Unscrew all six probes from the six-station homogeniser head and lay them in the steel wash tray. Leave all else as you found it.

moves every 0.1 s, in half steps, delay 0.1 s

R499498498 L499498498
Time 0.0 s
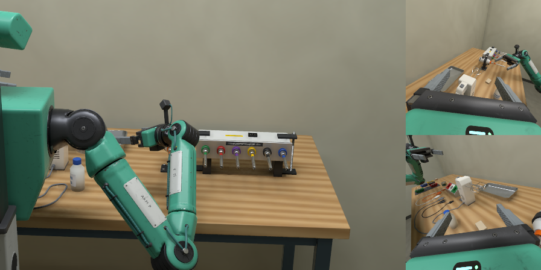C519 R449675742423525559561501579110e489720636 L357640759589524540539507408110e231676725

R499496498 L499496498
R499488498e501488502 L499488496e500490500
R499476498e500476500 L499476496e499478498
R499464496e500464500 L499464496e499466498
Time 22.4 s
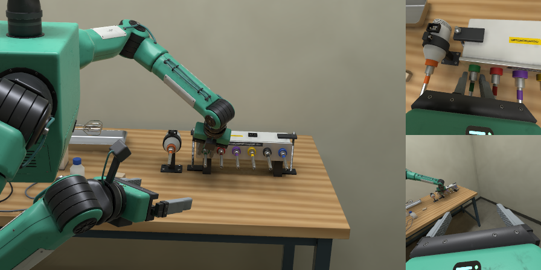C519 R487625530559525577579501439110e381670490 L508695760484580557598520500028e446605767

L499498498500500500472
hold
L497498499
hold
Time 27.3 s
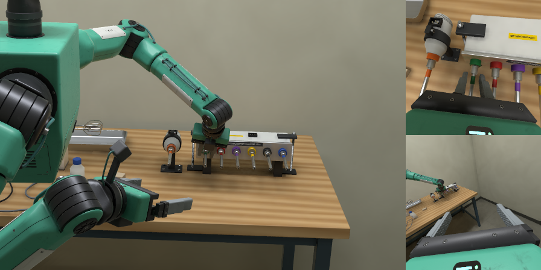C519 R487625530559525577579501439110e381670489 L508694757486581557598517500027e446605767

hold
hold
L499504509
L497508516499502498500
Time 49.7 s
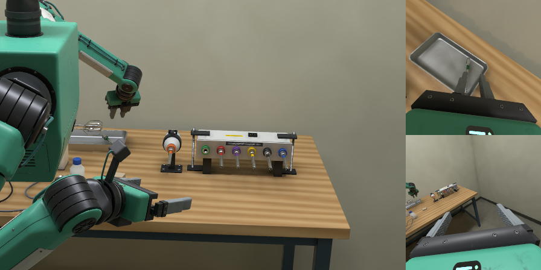C519 R487625530559525577579501439110e382670489 L431684825473578557590500544028e372591769

L579444439503514503500e514504506
L585462431501514504500
L588472428499514503500
L588480426499514503500
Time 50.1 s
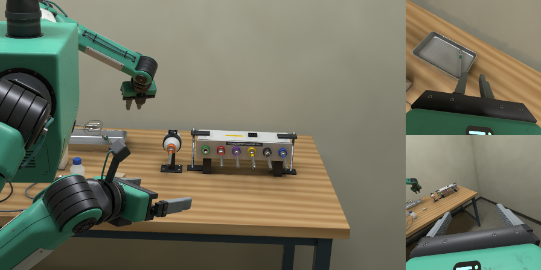C519 R487625530559525577579501439110e382670489 L449675812477577560594501534028e378592771

L588482426499512503500
L587484424499512503500
L587484424499512503500
L586484427499512503500
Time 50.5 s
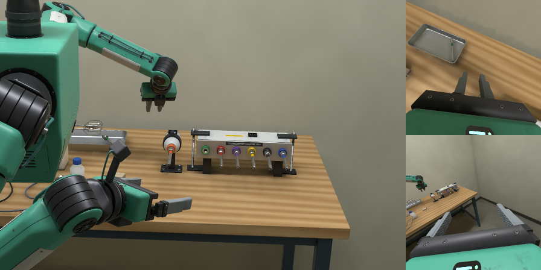C519 R487625530559525577579501439110e382670489 L468672796481577561597503526028e392595774

L586484427498514501500
L585484425498514501500
L585482425499512503500
L588482426499512503500
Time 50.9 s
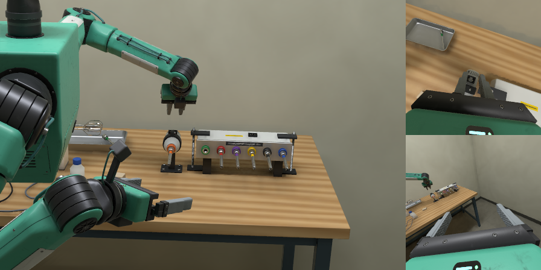C519 R487625530559525577579501439110e382670489 L486669781486577562599505516028e409600775

L588484426499512503500e594514493
L586484427498514501500e596510486
L586486427498514501500e595506482
L584498427497512503500
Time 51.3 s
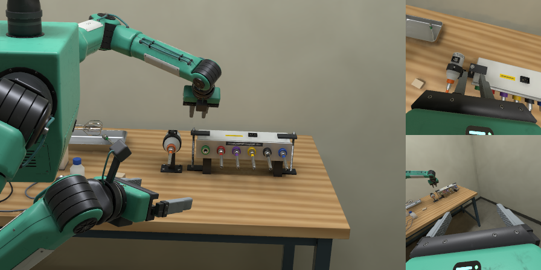C519 R487625530559525577579501439110e381670490 L505666766491578562600506507028e429602773

L583514430497512503500
L567546445495510506500
L547572464494506506500
L524580484493502504500
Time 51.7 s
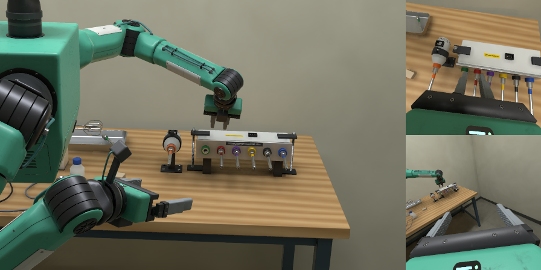C519 R487625530559525577579501439110e382670489 L520674754491579560599511500028e447607767

L510574497495502504500
L501556502
L498540501498500501500
L500520500
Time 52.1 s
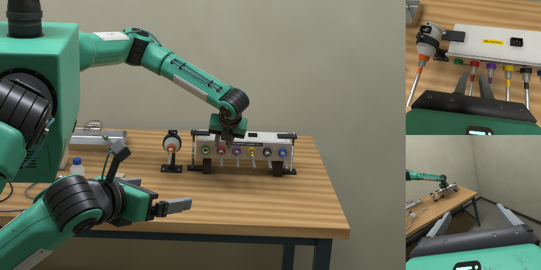C519 R487625530559525577579501439110e381670490 L522687754490581558599513499028e450611765

hold
hold
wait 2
L493514513
L491530524498500501500
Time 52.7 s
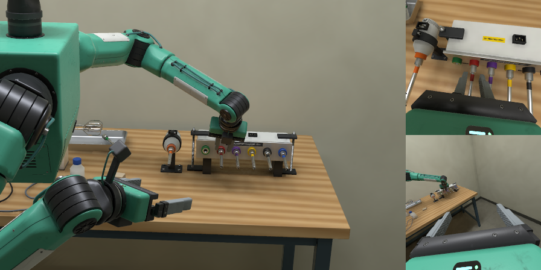C519 R487625530559525577579501439110e381670490 L522688754490581558599513499028e450612765

L491534526
L495526518
L495514512
L497504505
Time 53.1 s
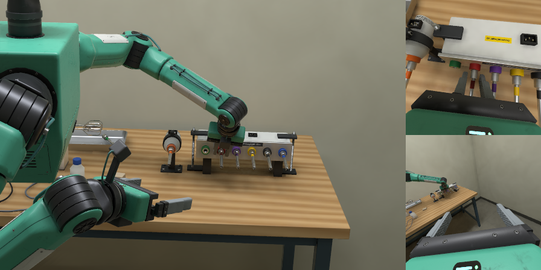C519 R487625530559525577579501439110e381670490 L520695759489581557599513499028e449614765

L498500501
hold
L498498501500500500472
hold
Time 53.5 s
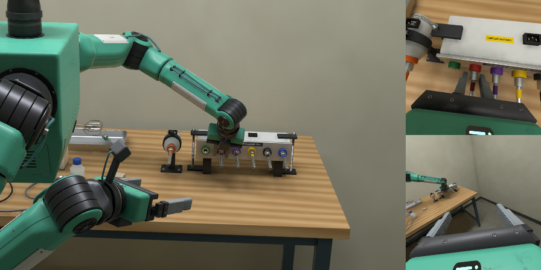C519 R487625530559525577579501439110e381670490 L520696759490581557599513499028e449614765

hold
hold
L497496499501500496500
L497496499501500483500
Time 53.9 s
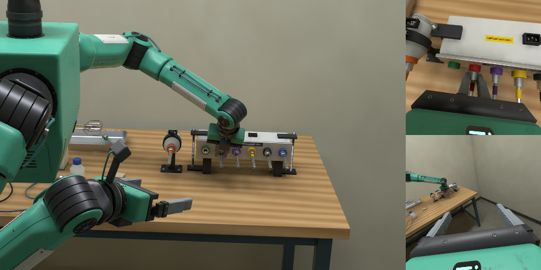C519 R487625530559525577579501439110e381670490 L521696760490581557599512499017e448614765

L499496498500498468500
L500496500498498461500e458486520
L500498500499500458500
L500498500500500460500
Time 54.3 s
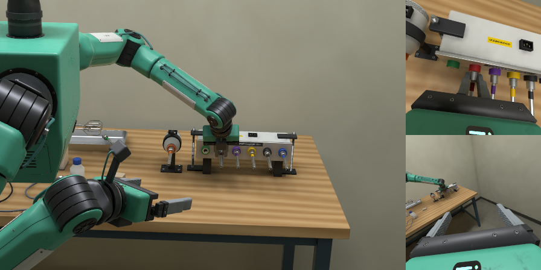C519 R487625530559525577579501439110e381670490 L521695760508582557600491499017e443612768

L500498500500498460500
L500496500499498458500
L500496500499500458500
L500496500500498460500
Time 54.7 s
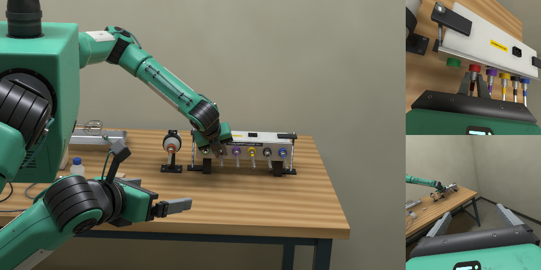C519 R487625530559525577579501439110e382670489 L521695760534575557591459499017e432611771

L500496500499498463500
L499498498498500475500
L499498498499500490500
hold
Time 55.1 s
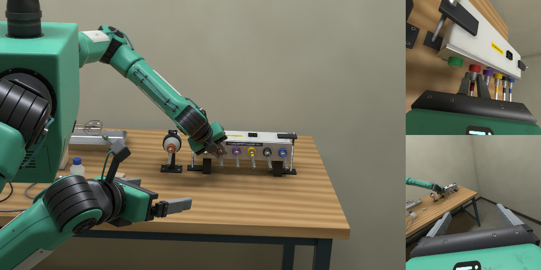C519 R487625530559525577579501439110e382670489 L522695759547568557583444499017e428611772

hold
L501498502500498460500
L503496503499498425500
L501494502499498437500
L498494501498498473500
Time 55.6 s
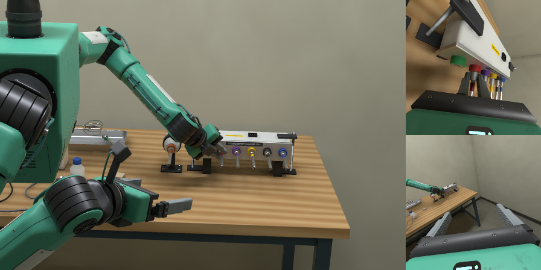C519 R487625530559525577579501439110e382670489 L522695759566549557560420499017e425614773

hold
hold
L504486501499500504540
L510476499501500510540
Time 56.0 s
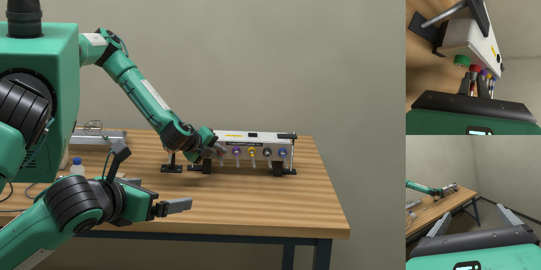C519 R487625530559525577579501439110e382670489 L522695759568546557556417500017e424614773

L515468500500500515540
L516472497500500519540
L520472498500500519540
L524474497499500517528
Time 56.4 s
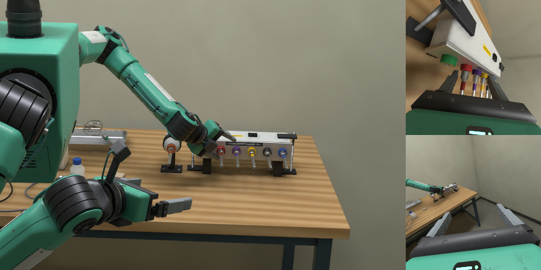C519 R487625530559525577579501439110e382670489 L526689760562554557566425500093e426612773

L521478500499500511500
L515482500e514492498
L511484501
L511482501
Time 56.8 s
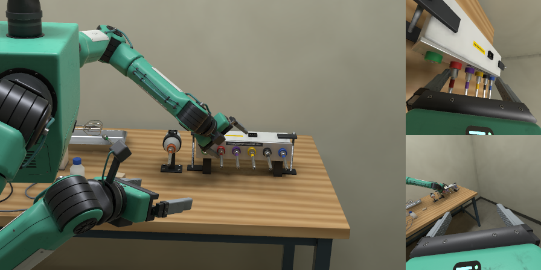C519 R487625530559525577579501439110e381670490 L529686759558559557571430501110e428610772

L510480499
L510480499
hold
hold
L516478497
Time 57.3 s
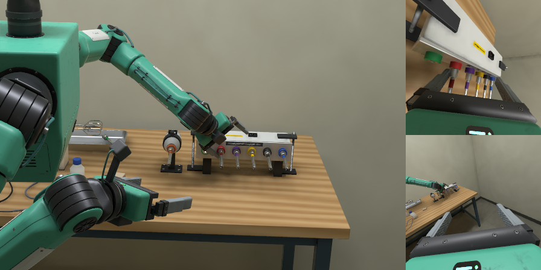C519 R487625530559525577579501439110e382670490 L530686760557560556572431502110e428610772

L522476495
L525476494505502494500
L532480494
L534482495
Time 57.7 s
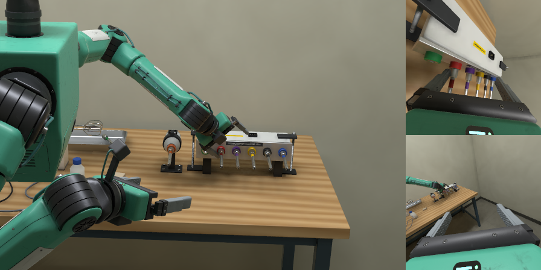C519 R487624530559525577579501439110e382670489 L530686760555561557573432501110e430611772

L539486496
L541490496
L545492496
L542490495
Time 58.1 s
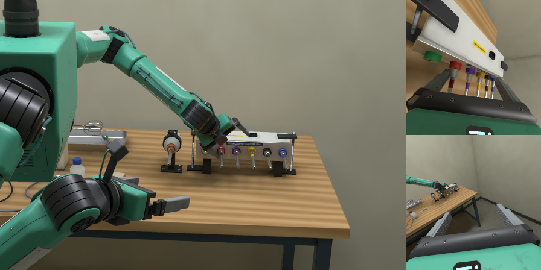C519 R486624530559525577579501439110e382670490 L530687760554562558575434501110e431611771

hold
hold
hold
L542478493
L546474492
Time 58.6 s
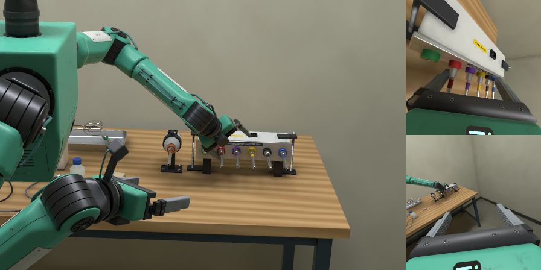C519 R486624530559525577579501439110e382670490 L531688760554562558575434501110e432612771

L552472492
L556472491
L558472490
L558474492
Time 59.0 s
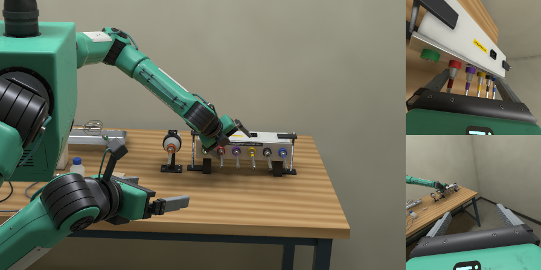C519 R486624530559525577579500439110e382670489 L531688760552563558576435502110e433612771

hold
hold
hold
L556468493501506470500
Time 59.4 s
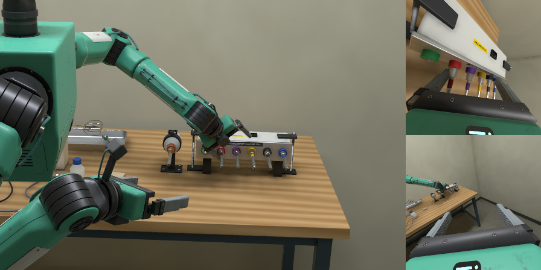C519 R486624530559525577579500439110e382670489 L532689760551563558577436502110e434613771

L552462492501506462500
L550456493501506458500
L548454493501506456500
L546452492501506456500
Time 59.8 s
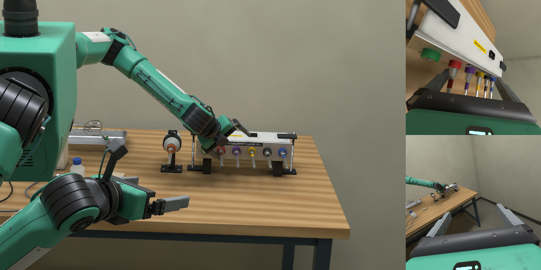C519 R486624530559525577579500439110e382670489 L531688760557558558570429502110e431613771

L546450492503504455500
L544448492503504455500
L542446493501504456500
L544448492501506464500
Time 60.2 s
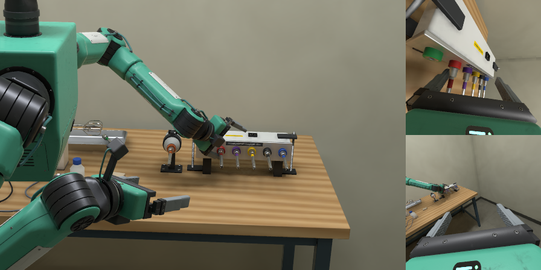C519 R486624531559525577579501439110e382670490 L530686760567546558556417502110e427613772

hold
L546450492503504478500
hold
hold
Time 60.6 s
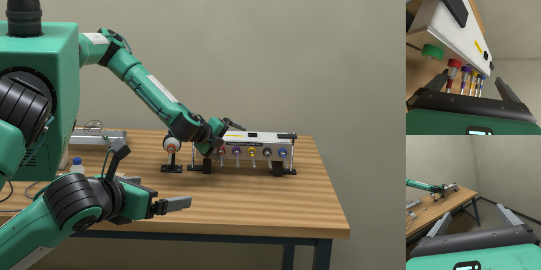C519 R487624531559525577579501439110e382670490 L531686760570542557550414502110e427614772

hold
hold
hold
hold
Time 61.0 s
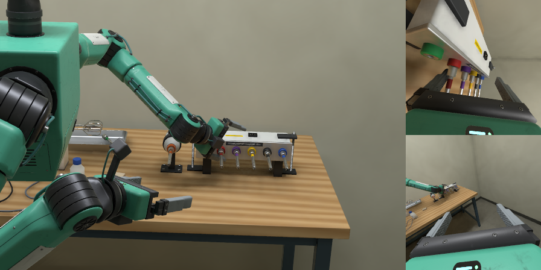C519 R487624531559525577579501439110e382670490 L531686760571541557549413503110e427614772

hold
hold
L531448492
L525460494506502492500
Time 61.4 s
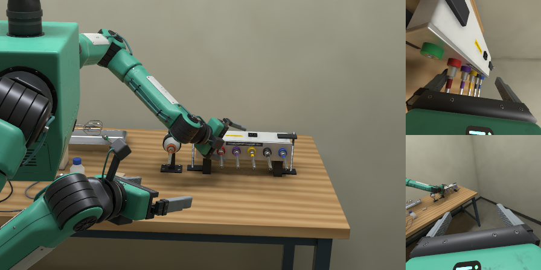C519 R487624531559525577579501439110e381670490 L531686760571541557548412503110e427614772

L517476495506502498500
L511494494505504509500
L503510495502504520500
L491522490501502529500
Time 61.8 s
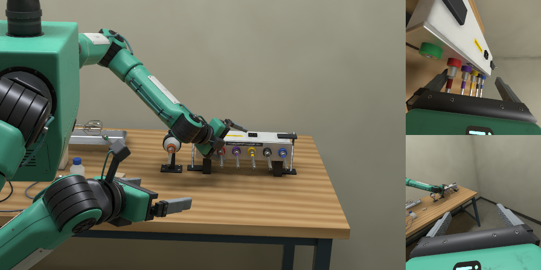C519 R487625530559525577579501439110e381670490 L532687759569544557554416500110e428614772

L477528488501500535478e516496497
L467526488500500540500
L465518484500502540460
L466512479500502540473
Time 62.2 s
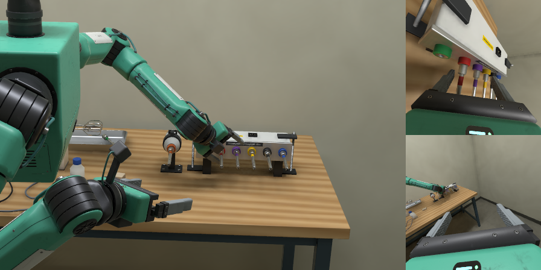C519 R487625530559525577579501439110e381670490 L527693757555561557574433500078e431613771

L470508478500500540467
L477502480500500540500
L482500483500500540483
L489496485502500539500
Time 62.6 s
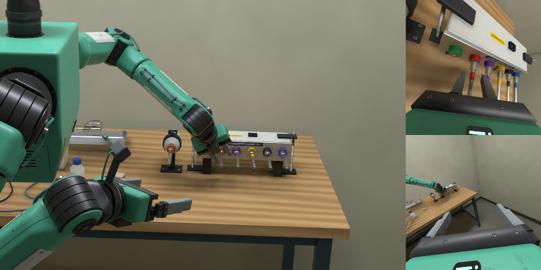C519 R487625530559525577579501439110e381670490 L522695753536574557590457499026e434613771

L494496487501500537489
L496496489500500534500
L496498489500500534500
L503498491500500534500e550500480
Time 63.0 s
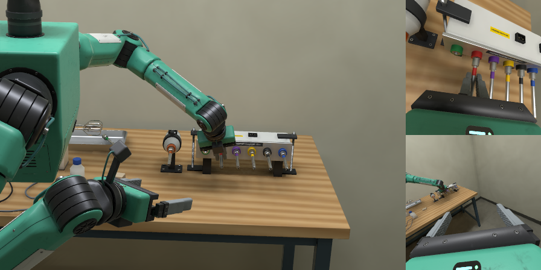C519 R487625530559525577579501439110e381670490 L521695750513581557599485499012e443614767

L509500495501500531500
L507518496500500519500
L505538496500500506500
L505550496
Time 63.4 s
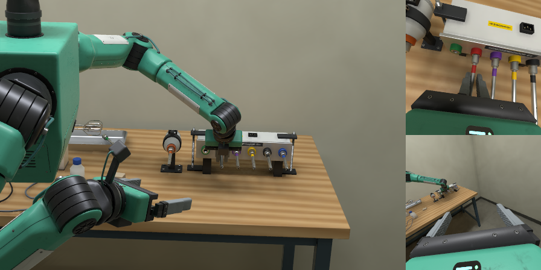C519 R487625530559525577579501439110e381670490 L521698749500582557600501500015e450615764

L501550497
L491534499
L481512500
L482480502
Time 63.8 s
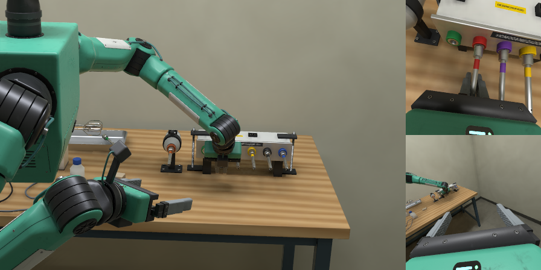C519 R487625530559525577579501439110e381670490 L520705749500582557600500499013e451618763

L487458500
L489444499
L491444499
L491462499
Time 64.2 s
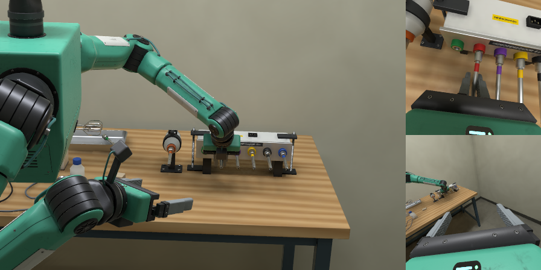C519 R487625530559525577579501439110e381670490 L520698749500582557600500499015e449616765

hold
L490494501
L490496501
L492496501
L503496501
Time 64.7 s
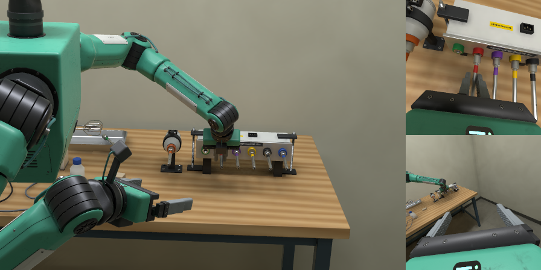C519 R487625530559525577579501439110e381670490 L520695749501582557600499499015e447614766

L515498500
L515510500
L508528498e518506490
L506538498
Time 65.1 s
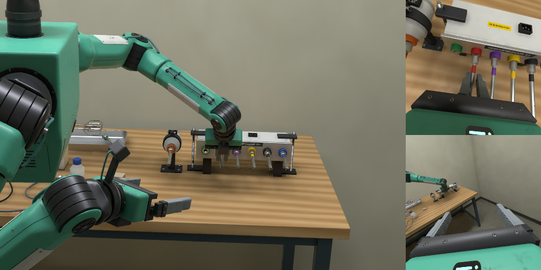C519 R486625530559525577579501439110e381670490 L521696749500582557600500500014e450615764

L504538499
L491526499
L481508500
L481486500
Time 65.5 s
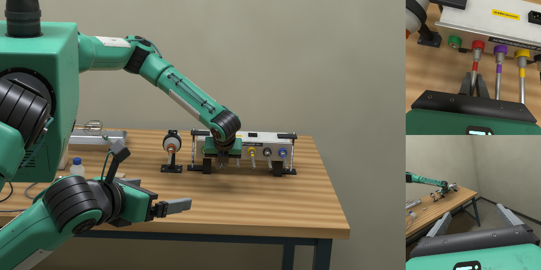C519 R487625530559525577579501439110e381670490 L521702748500582557600500499012e450617764

L487468500
L491456499
L493458498
L504470499
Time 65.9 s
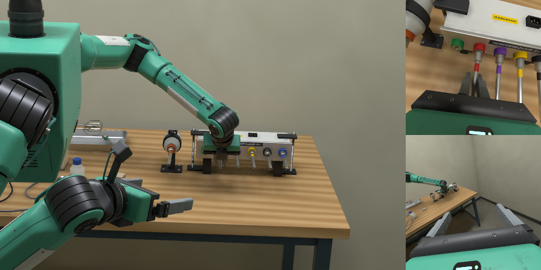C519 R487625530559525577579501439110e381670490 L520697748501582557600500499015e448614765

L515488500
L515510500
L508530498
L506538498
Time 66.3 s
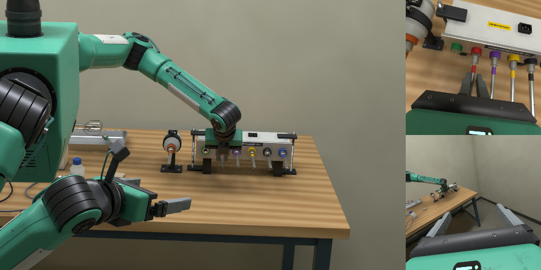C519 R486625530559525577579501439110e381670490 L521696748500582557600500500014e450615764

L502538499
L492524501
L481508500
L481486500
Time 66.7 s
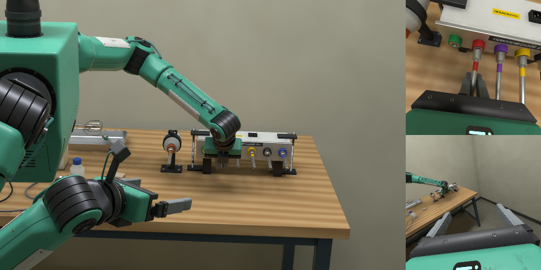C519 R487625530559525577579501439110e381670490 L521702748500582557600500499012e451617763

L487468500
L491456499
L491456499
L491470499
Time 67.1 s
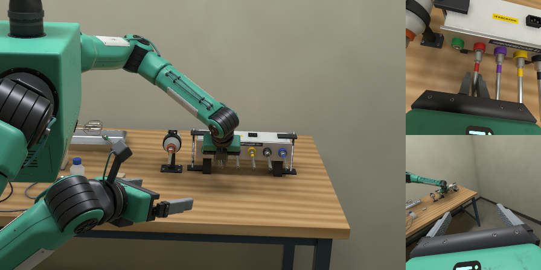C519 R487625530559525577579501439110e381670490 L520697748501582557600500499014e448615765

hold
hold
hold
L503496501e511494496
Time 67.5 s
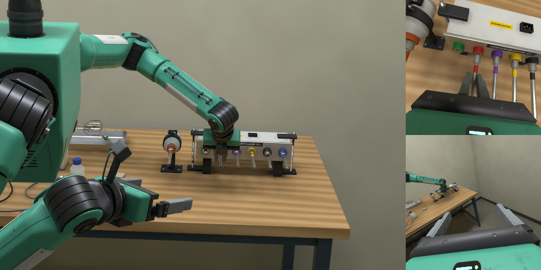C519 R487625530559525577579501439110e381670490 L520695748501582557600499499015e448614765

L515498500
L515510500
L508524498
L504532499
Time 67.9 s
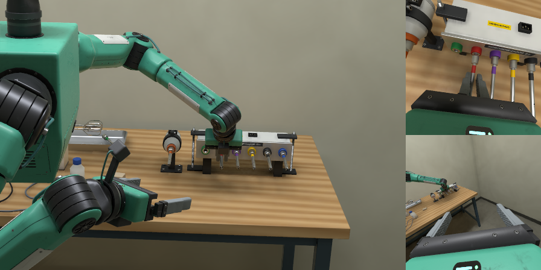C519 R486625530559525577579501439110e382670490 L521696748500582557600500500014e450615764

L502532499
L492522500
L481506500499500498495
L481488500
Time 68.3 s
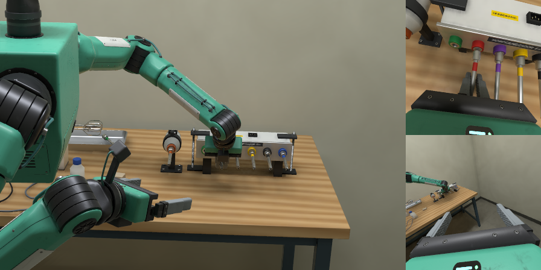C519 R487625530559525577579501439110e382670489 L521701748500582557600500499012e450616764

L487472500500500500500
L491464499
L491464499
L496476499
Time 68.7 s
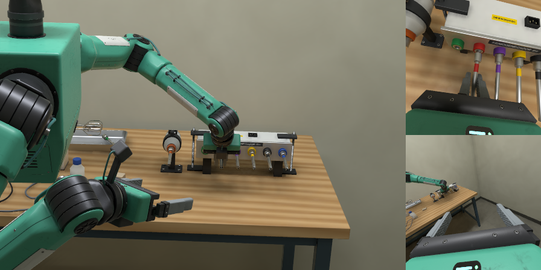C519 R487625530559525577579501439110e381670490 L521697748501582557600499499011e449614765

L500488500500500500488
L500494500
L498494501499500498500
L498494501500500485500
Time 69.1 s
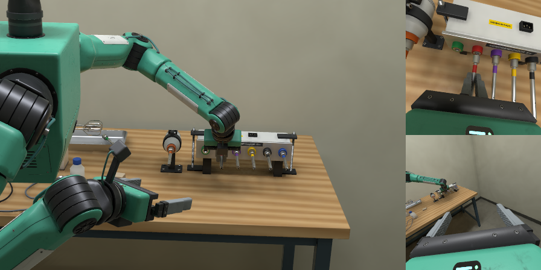C519 R487625530559525577579501439110e381670490 L521695748501582557600499499009e448614765

L498494501501500470500
L498494501501498462500
L498494501500498460500
L498494501501498458500
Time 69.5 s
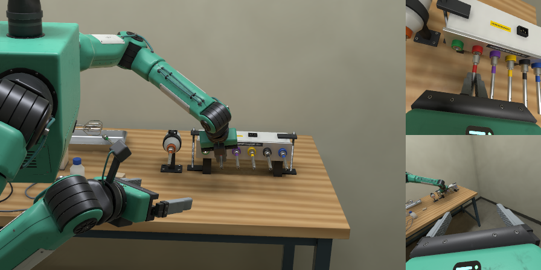C519 R487625530559525577579501439110e381670490 L521695748515581557598482499009e443614767

L498494501501498458500
L497494499500498460500
L497494499500498460500
L499494498500498460500e479498507
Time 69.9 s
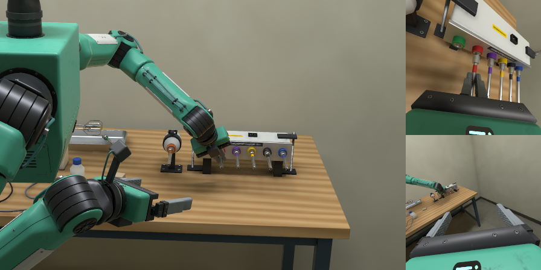C519 R487625530559525577579501439110e381670490 L521695747538573557589454499009e436614770

L499492498500498460500
L499492496500498460500
L499492496500498460500
L497494497500500475500
